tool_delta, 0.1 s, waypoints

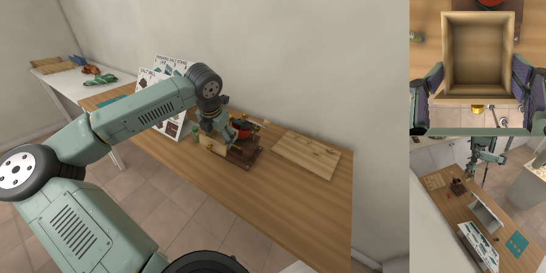R 49 364 426, 21 93 29, 80 0 -59, 89. Base. Camera 534, 0 64 76, 100 0 0

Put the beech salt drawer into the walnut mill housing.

R473522565499500500491 B500500500
